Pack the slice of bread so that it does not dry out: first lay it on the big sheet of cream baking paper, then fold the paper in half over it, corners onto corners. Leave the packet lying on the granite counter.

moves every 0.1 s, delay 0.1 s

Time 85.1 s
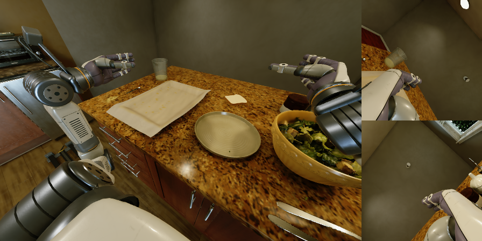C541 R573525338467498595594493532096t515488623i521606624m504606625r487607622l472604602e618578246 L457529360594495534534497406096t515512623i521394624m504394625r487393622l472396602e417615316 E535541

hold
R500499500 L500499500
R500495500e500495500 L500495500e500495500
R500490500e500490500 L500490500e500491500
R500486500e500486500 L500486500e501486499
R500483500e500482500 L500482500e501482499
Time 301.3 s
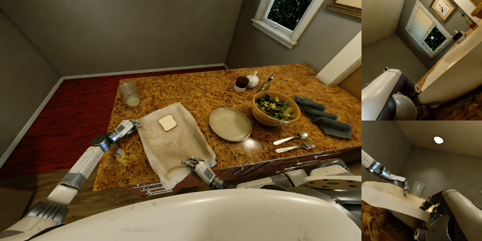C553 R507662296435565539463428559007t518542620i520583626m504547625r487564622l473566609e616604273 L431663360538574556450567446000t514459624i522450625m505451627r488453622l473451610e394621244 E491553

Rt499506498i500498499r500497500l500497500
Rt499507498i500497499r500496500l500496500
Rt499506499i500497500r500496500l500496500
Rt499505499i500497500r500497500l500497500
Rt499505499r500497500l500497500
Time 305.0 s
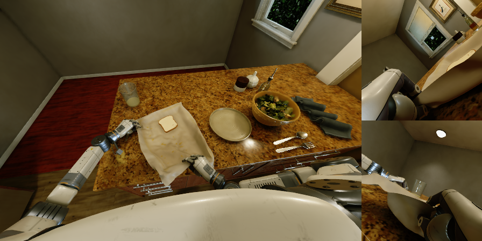C553 R506655297437570535460433563000t520561615i520570624m505543623r487552622l472555609e619600273 L431663360538574556450567445000t514459624i522450625m505451627r488453622l473451610e394621244 E491553

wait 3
Re501502492
Re504505479
Re505506471
Re503507470
Re502507469
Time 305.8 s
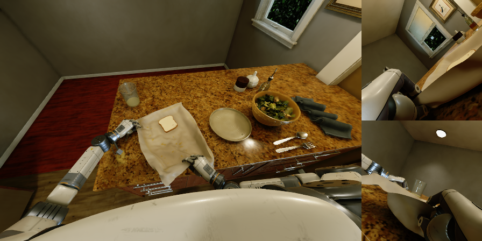C553 R506655297437570535460433563000t520561615i520570624m505542623r487552622l472555609e621603263 L431663360538574556450567446000t514459624i522450625m505451627r488453622l473451610e394621244 E491553

R500500500e500507468
Re499507468
Re497508467
Re495508466
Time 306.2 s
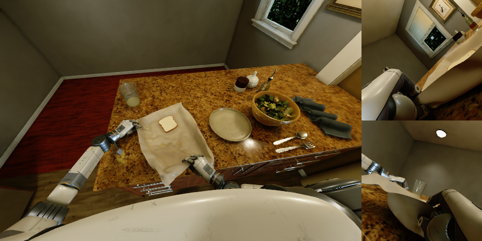C553 R506655297437570535460433563000t520561615i520570624m505542623r487552622l472555609e620606249 L431663360538574556450567446000t514459624i522450625m505451627r488453622l473451610e394621244 E491553

Re493507465
Re491507465
Re489507466
Re488507468
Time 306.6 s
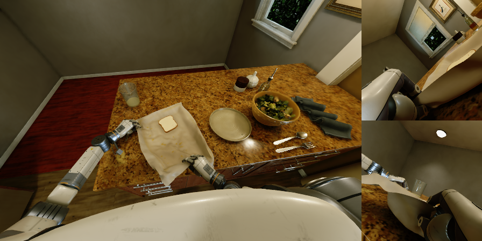C553 R506655297437570535460433563000t520561615i520570624m505542623r487552622l472555609e616609234 L431663360538574556450567446000t514459624i522450625m505451627r488453622l473451610e394621244 E491553

Re488506472
Re488505476
Re489503480
Re490503483
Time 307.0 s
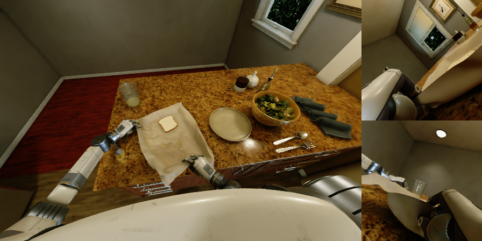C553 R506655297437570535460433563000t520561615i520570624m505542623r487552622l472555609e611611224 L431663360538574556450567446000t514459624i522450625m505451627r488453622l473451610e394621244 E491553

hold
Re495501492
hold
hold
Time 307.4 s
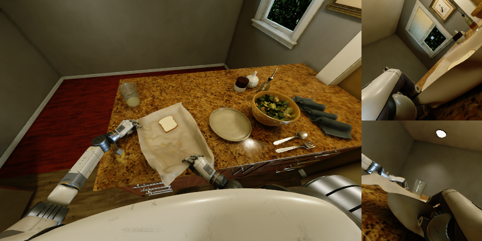C553 R506655297437570535460433563000t520561615i520570624m505542623r487552622l472555609e609612220 L431664360538574556450567446000t514459624i522450625m505451627r488453622l473451610e394621244 E491553

hold
hold
hold
R497489503495501497500
R495478507489501493500
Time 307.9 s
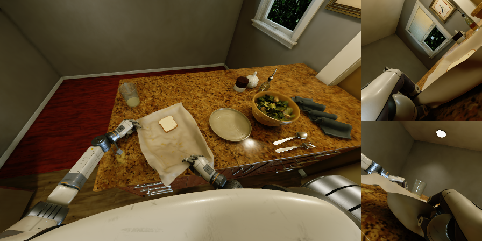C553 R506654298439572533460435565000t520561615i520570624m505542623r487552622l472555609e606613217 L431664360538574556450567445000t514459624i522450625m505451627r488453622l473451610e394621244 E491553

R494472508486501491500e442518454
R494471509485501491500e433523467
R494472511485501490500e436528490
R494474514484501490500e453531519
